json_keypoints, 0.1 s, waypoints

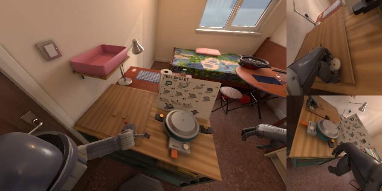R 432 -426 192, 0 0 -100, 53 85 1, 39, tips 15 20 124, 24 74 126, 6 74 125, -10 40 66, -21 38 60. L 366 177 16, 0 0 -100, -93 -36 0, 24, tips 17 -19 107, 16 -73 108, 6 -43 74, -10 -41 66, -21 -39 59. Base. Camera 111 23 673, 69 21 -69, 30 -96 0
{"right": {"points": [431.8, -426.6, 312.4, 416.5, -451.1, 192.2, 448.0, -401.0, 192.6], "thumb": [14.7, 19.7, 124.1], "index": [23.6, 73.9, 125.8], "middle": [5.9, 73.9, 125.3], "ring": [-9.9, 40.1, 65.8], "little": [-21.3, 38.5, 59.5]}, "left": {"points": [366.6, 176.6, 135.6, 345.5, 168.8, 15.7, 386.7, 184.7, 15.5], "thumb": [16.7, -19.3, 107.1], "index": [16.4, -73.5, 108.0], "middle": [6.2, -43.5, 74.4], "ring": [-9.8, -40.5, 65.9], "little": [-21.3, -38.7, 59.2]}, "base": [0.0, 0.0, 0.000]}

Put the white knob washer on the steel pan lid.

{"right": {"points": [432.2, -426.3, 312.4, 416.8, -450.8, 192.3, 448.3, -400.8, 192.6], "thumb": [14.8, 19.5, 124.2], "index": [23.5, 74.0, 125.8], "middle": [5.9, 74.0, 125.2], "ring": [-10.0, 40.0, 65.8], "little": [-21.3, 38.9, 58.9]}, "left": {"points": [366.4, 176.0, 135.6, 352.6, 171.5, 15.6, 379.9, 181.7, 15.6], "thumb": [15.8, -21.5, 105.9], "index": [16.5, -69.7, 107.4], "middle": [6.2, -43.5, 72.4], "ring": [-9.8, -40.5, 64.0], "little": [-20.5, -38.8, 58.4]}, "base": [0.0, 0.3, 0.000]}
